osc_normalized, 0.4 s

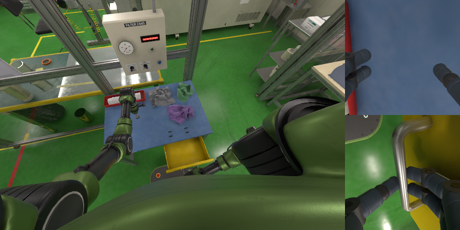R 95 -167 713, 44 -21 -87, 89 0 45, 5, tips 0 -10 144, 12 11 147, -12 12 147. L 624 152 897, 30 1 -95, -95 -2 -30, 77, tips 0 48 146, 12 -46 146, -12 -47 147. Base. Camera 97 -15 1734, 45 -11 -88, -23 -97 0

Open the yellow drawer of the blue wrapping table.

[-0.001, 0.003, 0.004, -0.002, 0.000, 0.004, 1.00, 0.000, 0.000, 0.000, 0.000, 0.000, 0.000, 0.000, 0.000, 0.000, 0.000, 0.000, 0.000, 0.000, 0.000, 0.000, -0.22, 0.000, 0.000, 0.000, 0.000, 0.000, 0.000, 0.000, 0.000, 0.000, 0.000, 0.000, 0.000]
